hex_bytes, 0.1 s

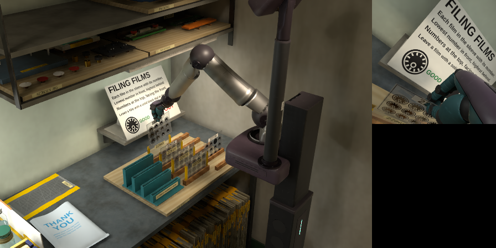R -145 1008 1901, 1 98 19, -66 -14 74, 0, tips 15 41 124, 25 50 126, 6 52 125, -10 42 56, -22 41 51. Camera 1275, 0 48 88, 100 0 0

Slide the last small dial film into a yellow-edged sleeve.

80C8068387FC8057E7FFF800800800800800800800800800800800800800800800
